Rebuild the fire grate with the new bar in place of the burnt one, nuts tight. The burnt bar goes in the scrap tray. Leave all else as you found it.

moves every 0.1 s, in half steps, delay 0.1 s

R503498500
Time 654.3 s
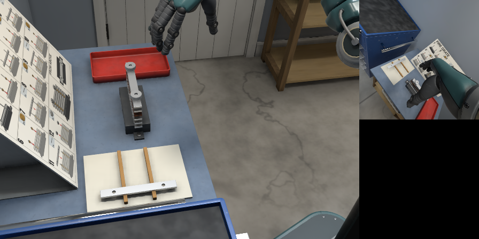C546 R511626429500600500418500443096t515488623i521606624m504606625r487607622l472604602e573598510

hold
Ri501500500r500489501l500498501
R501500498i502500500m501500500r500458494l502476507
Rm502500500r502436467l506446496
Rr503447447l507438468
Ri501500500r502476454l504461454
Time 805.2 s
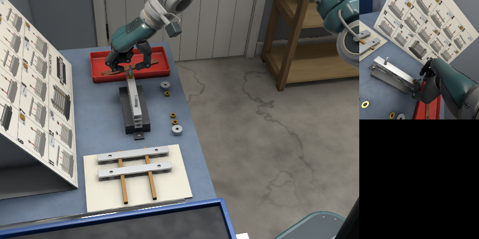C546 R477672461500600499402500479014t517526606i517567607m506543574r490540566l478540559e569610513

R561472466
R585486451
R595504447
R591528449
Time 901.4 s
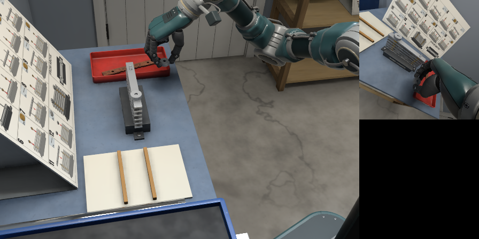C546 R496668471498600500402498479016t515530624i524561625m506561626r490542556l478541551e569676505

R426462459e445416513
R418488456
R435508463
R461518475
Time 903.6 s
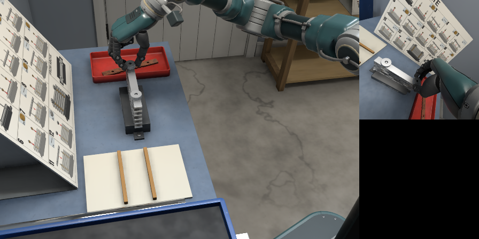C546 R477667461498600500402498478017t515529625i524562626m506561626r490543556l478542551e560662507

Rt500513497i498493498m500494497
Rt500504499i500498499m500498499
Rt500499500i500501500m500501500
Rt500499500i500501500m500501500
Rt500498500i500502500m500502500
Rt500498500i500502500m500502500
Rt500494500i500507500m500508500r500499502l500499501
Ri500507500r500498504l500498503
Rt500497500i500505500r500496505l501498506
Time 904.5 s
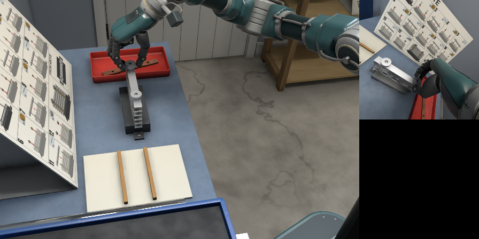C546 R477668461499600500402498479028t515524625i524567626m506567626r490543557l478542552e560662507

Rr500498506l501499503
Rt500501500r500500504l501498503
Rr500501503l501499503
Rr500500502
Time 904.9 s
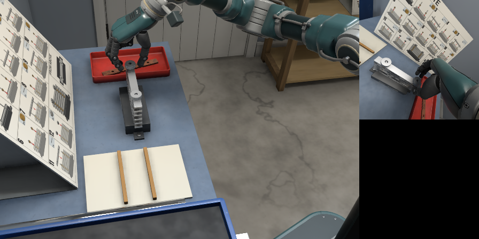C546 R477668461499600500402498478033t515523625i524571626m506570626r490540563l479539556e560662507

Rr500500502
Rr500500502l500500501
R507500500l500500501
R520500503
R528500509
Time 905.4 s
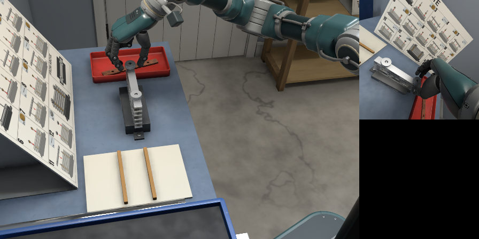C546 R478668461498600500402498478032t515523625i524571626m506571626r490541566l479539559e561664507

R519500527
R497500540i499497499m500498499
R464500528i498492499m500497499
R446500499i498491499
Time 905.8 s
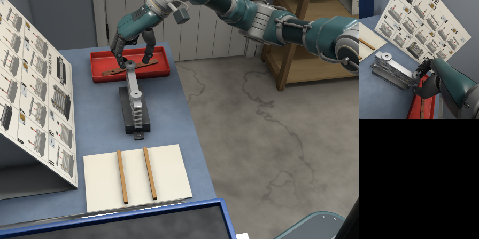C546 R479668466498600499402498478034t515523625i524574626m506571626r490541566l479539559e561665507

R463498467i499498500m500500499
R494498448i500501500m500501500
R513496440m500501500
R522496441t507503500e495480504
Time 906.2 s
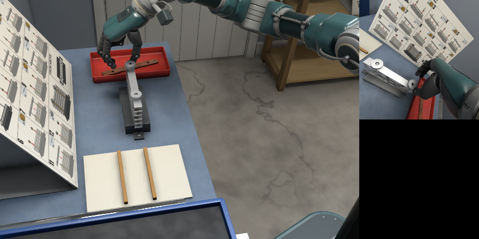C546 R473668461499600500402499479036t506519624i523570625m506571625r490541566l479539559e557658507

R542498464t511508500
R557500501t506508499
R541500536t501502500
R510500553t499500500
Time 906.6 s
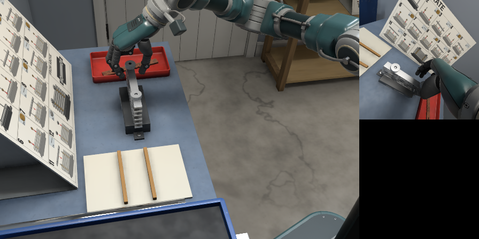C546 R482668455498600500402498478031t517524624i524570625m506571625r490541566l479539559e561664507

R494500561501502498500
R487502558m499492498
R463500532m500493498
R446500499i498492499m500498500
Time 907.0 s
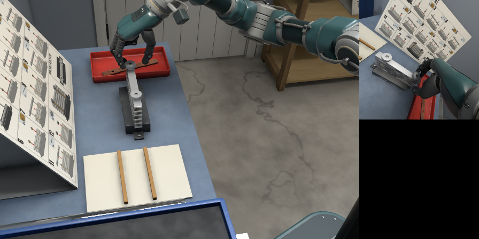C546 R479668466499600499402498479033t516524624i524574626m506571625r490541566l479539559e562665507

R464496465i500498500m500500501
R494498448
R512496441m500501500
R521498443
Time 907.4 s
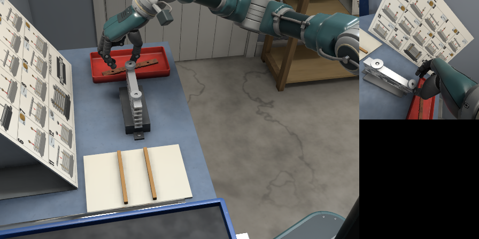C546 R473668461499600500402499479036t507519624i524570625m506570626r490541566l479539559e557658507

R543498463t511508500e512516501
R557498498t506508499
R541500536t501502500
R512500554t499500500
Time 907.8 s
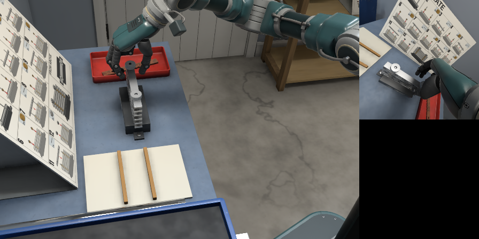C546 R482668455498600500402498479031t517524624i524570625m506571625r490541566l479539559e561664507

R493500562
R487502558t499499500m498491498
R463502532i498495499m499493498
R447500497i498492499m500498500
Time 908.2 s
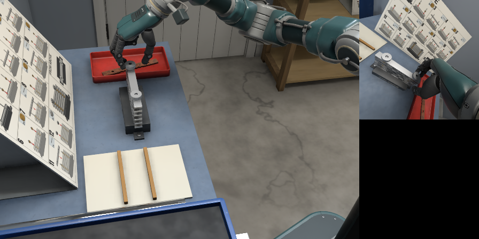C546 R479668466499600499402498479033t515524624i525573626m506570625r490541566l479539559e562665507

R463496467i499498499m500501500
R494498448i500500501
R510498440i500501500m500501500
R521498443e495480504
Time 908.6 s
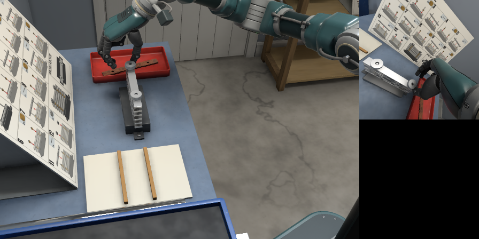C546 R473668461499600500402499479036t507519624i523570626m506570625r490541566l479539559e557658507

R544496465t511509500
R558498499
R540500533t501502500
R510500553
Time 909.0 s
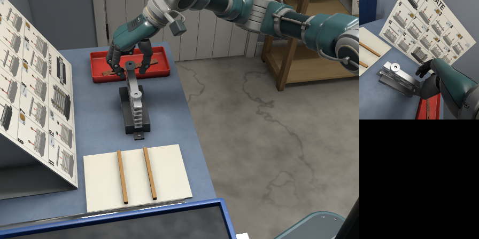C546 R482668455498600500402498479031t517524624i523570625m506571625r490541566l479539559e561664507

R493500562
R493502560m499492498
R500502540m499493499
R504500515i499491499m500499500
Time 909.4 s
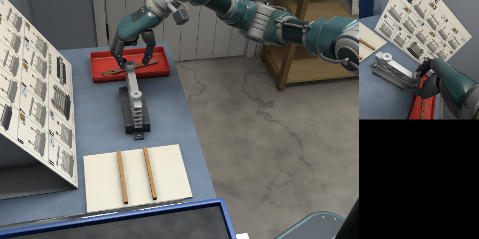C546 R480668467498600499402498479034t516524624i524575626m506571625r490541566l479539559e563668507

hold
Ri500499500
hold
Ri500501500
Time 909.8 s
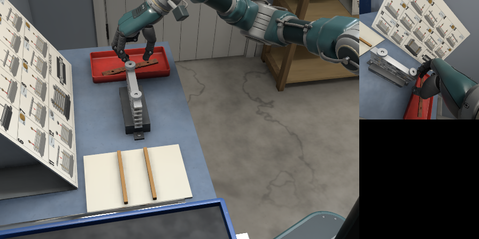C546 R480668468499600500402499479031t516524624i523569625m506570625r490541566l479539559e563667507

hold
R502498497i501502500
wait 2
R497498498
R469498491i500501501
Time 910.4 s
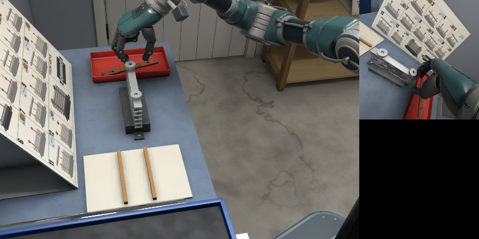C546 R480668467499600500402499479032t516524624i524570625m506570625r490541566l479539559e563667507

R446498482
R461498465
R492498451i500499500
R512496441
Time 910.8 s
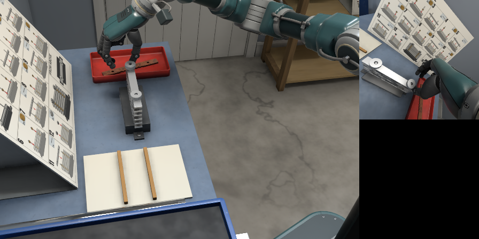C546 R472668462499600500402499479035t508521624i524571626m506570625r490541566l479539559e558659507

R520498440
R542498461t512509500
R558498496t507509499e527546501
R544500531t501502500
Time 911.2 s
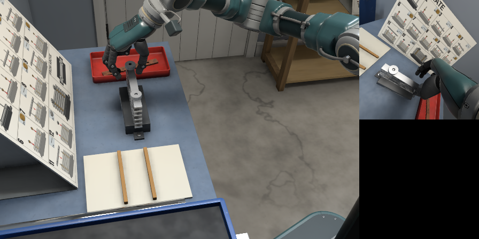C546 R480668454499600500402499479031t516524624i524570626m506570625r490541566l479539559e559661507

R513500552
R494502561t498499500
R487502560
R466500535t499499500m499493499
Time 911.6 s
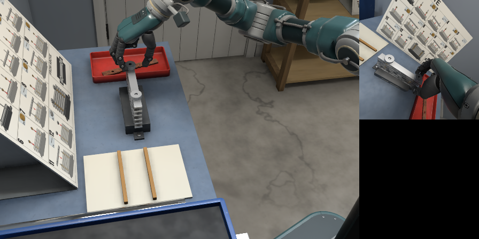C546 R480668465498600499402498479035t516524624i525576626m506571625r490541566l479539559e562667506

R446498502i498493499m500498500
R461496468m500500501
R491498448i500500499m500501500
R512498441
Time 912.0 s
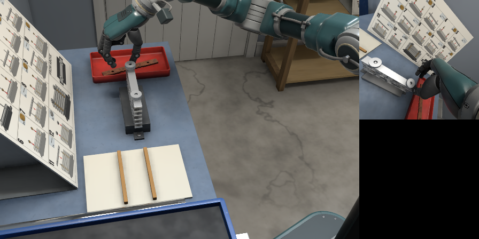C546 R473668462499600500402499479034t509521624i523570625m506570626r490541566l479539559e558659507

R520498440t507503500i500501500
R542498461t512508500
R556498495t508509499e528542503
R543500533t501502500e532548501
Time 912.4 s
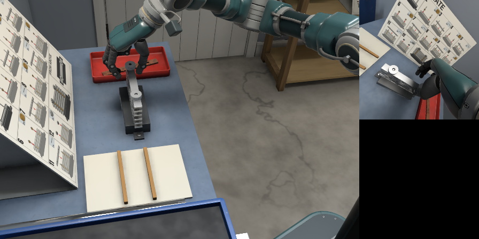C546 R480668454499600500402499479032t516523624i523571625m506570625r490541566l479539559e559661507

R513498552t499500500
R495500559
R488502559m499493498
R466500535501500498500m499493498
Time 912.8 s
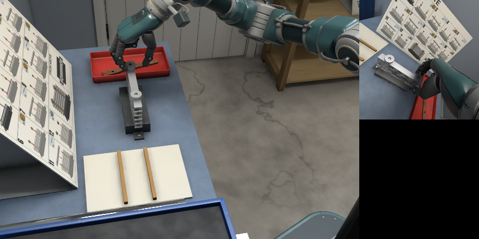C546 R480668464498600499402498479035t516524624i525577626m506571625r490541566l479539559e562667507

R446500502i499492499m500498500
R461498468i500498499m500500501
R491498448i500499500
R510496440i500501500m500501500
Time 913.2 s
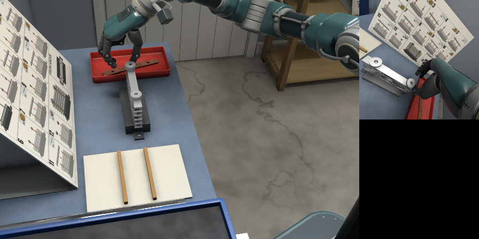C546 R473669462499600500402499479034t509521624i524570625m506570626r490541566l479539559e558659507

R520496440
R542496461t512509500
R558498496
R543502533t501502500
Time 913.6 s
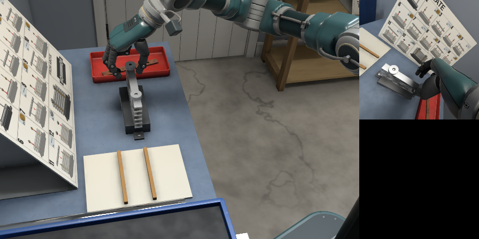C546 R480668454499600500402499478032t517524624i524571625m506570625r490541566l479539559e559662506

R513500552t499500500
R493500560t498499500
R488502559m499493498
R466500535m499493498e494482505
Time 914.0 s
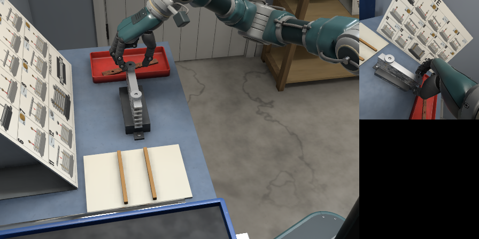C546 R480668465499600499402498478036t515523624i525576626m506572625r490541566l479539559e562667506

R446500502i499493500m500498500e475450506
R461498468
R491498448i500499500m500501500
R512496441m500501500
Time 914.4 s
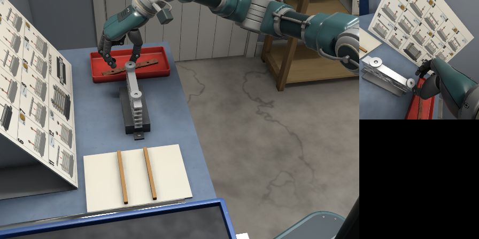C546 R473669462499600500402500479034t509521624i524570626m506570625r490541566l479539559e558658507

R519496442t507503501i500501500
R540496460t512508500
R556498495t507509500
R543500533t501502500
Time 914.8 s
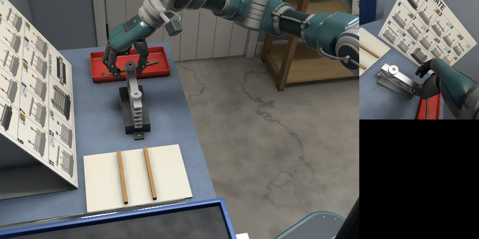C546 R480668454499600500402499478032t517524624i524570626m506570625r490541566l479539559e559661507

R513500552
R495500559t498499500
R494502561m499493499
R499500542t499499500i499496499m499493499
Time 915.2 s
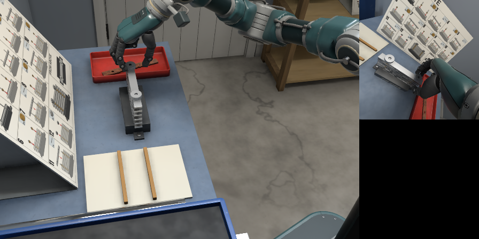C546 R480668465498600499402498478036t516524625i525578626m506572625r490541566l479539559e562667506

Ri498491499m500498500
Ri499493499
Rm500501500
Rm500501500
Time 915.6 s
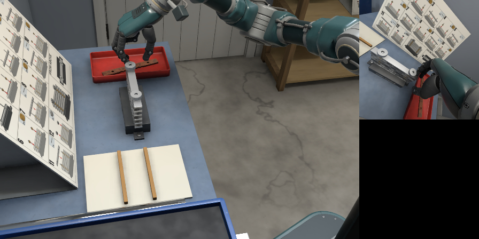C546 R480668468499600500402499479031t515523625i523570625m506570625r490541566l479539559e563668507

hold
R485498496i500498499
R454498488
R449498474i500500499e472450504
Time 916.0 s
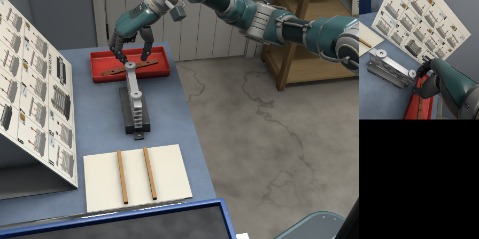C546 R476668466499600500402499479031t515523625i523567625m506570625r490541566l479539559e560664507

R477498460i500502501e481456506
R505498446i500503501e490476503
R514496438e490480500
R530496447t510505500e498500499
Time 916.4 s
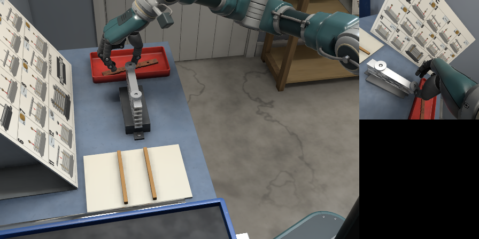C546 R474668458499600500402500479041t507514625i523570625m506570625r490541566l479539559e557657507

R553498477t511512500e518538499
R554502515t504505499
R527500543t500501500
R502500557t498499500
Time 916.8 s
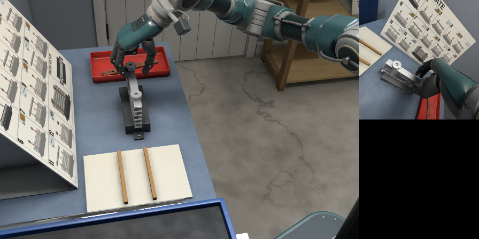C546 R482668457498600499402498478033t517524624i523570625m507574626r490541566l479539559e561665507

R492500564
R478500549m499492498
R453500519i499493499
R450498483m500499500
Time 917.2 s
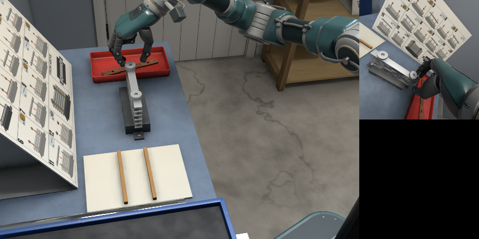C546 R476668467499600499402499479032t515523624i523571625m506570625r490541566l479539559e561664507

R478496456i500499500m500501500
R503496442
R513496440
R529498449t510505500
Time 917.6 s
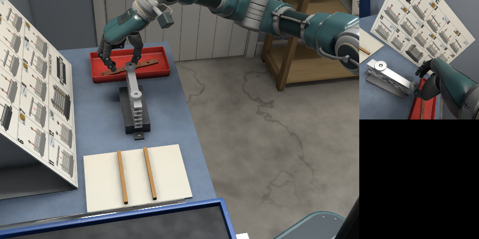C546 R474668458499600500402500479041t507514624i523570625m506571625r490541566l479539559e557657507

R553498477t511511500e520530503
R555500514t504505499e532552501
R529498545t500501500
R502498557
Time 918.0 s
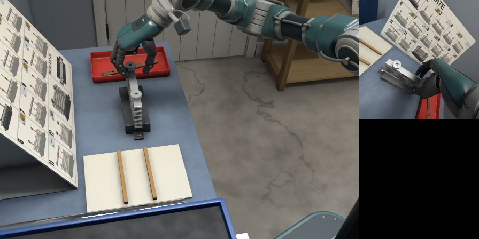C546 R482668457498600499402498478033t517524624i523570625m507575626r490541566l479539559e561665507

R490500563m499495499
R477502547t499499500m499491499
R453500519
R450498483i499496499m500499500
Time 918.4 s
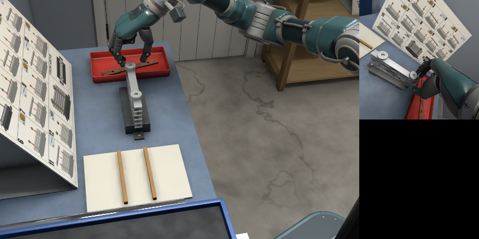C546 R476668467499600499402499479032t515523624i524571626m506569625r490541566l479539559e561664507

R477498457i500499500m500501500
R502498444
R514496438i500501500
R530496447t510505501
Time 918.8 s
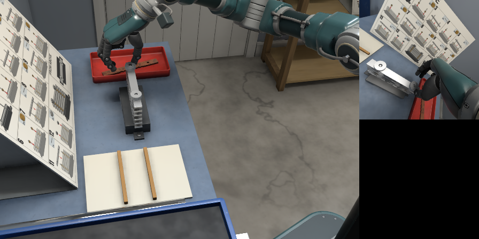C546 R474668458499600500402500479041t507514624i524570625m506570625r490541566l479539559e557657507

R553496477t511512500
R554500515t503505500
R529500545t500501500e529540502
R496500542t498499500
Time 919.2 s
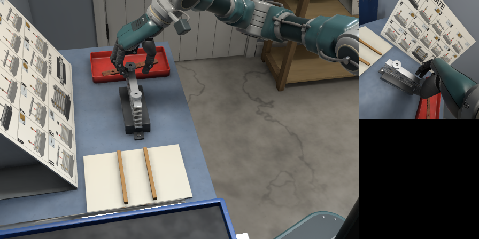C546 R482668457498600499402498478033t517524625i523571625m507574626r490541566l479539559e561665506

R476502525
R478502506501478498500m499493498
R490498497500436500500
R500498497500404500500m500499500
